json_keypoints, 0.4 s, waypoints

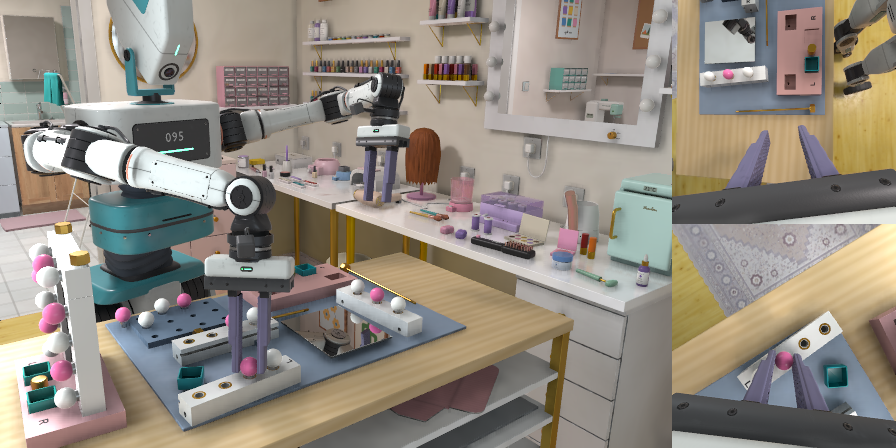R 662 -249 59, 10 -15 -98, -82 -57 0, 27. L 502 305 204, 9 -23 -97, -99 11 -11, 47. Base. Camera 1273 -780 503, -61 74 -27, 77 64 1
{"right": {"points": [650.4, -231.6, 176.7, 681.8, -235.6, 58.5, 643.1, -262.6, 58.6]}, "left": {"points": [491.6, 333.1, 320.7, 468.8, 309.0, 200.6, 534.8, 301.5, 208.2]}, "base": [0.0, 0.0, 0.000]}

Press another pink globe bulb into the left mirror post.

{"right": {"points": [650.1, -231.5, 176.4, 687.7, -231.2, 58.3, 636.6, -266.7, 58.3]}, "left": {"points": [491.9, 332.9, 321.6, 469.1, 308.9, 201.5, 535.1, 301.3, 209.1]}, "base": [-0.1, 0.0, 0.000]}
